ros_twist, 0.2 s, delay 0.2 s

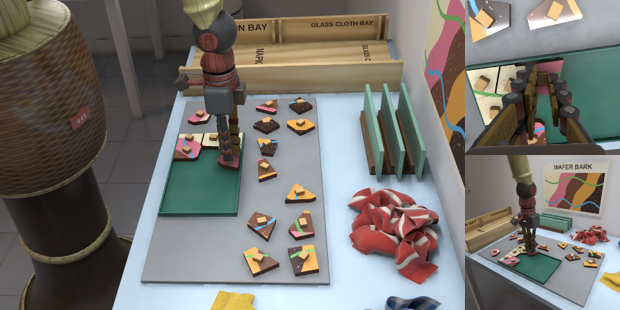R 508 100 53, 0 0 -100, 29 -96 0, 13. Camera 970 -654 768, -40 66 -64, 89 45 -9

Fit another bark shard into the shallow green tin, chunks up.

twist: {linear: {x: 0.000, y: -0.001, z: -0.004}, angular: {x: 0.00, y: 0.00, z: 0.00}}
gripper: {position: 0.011}
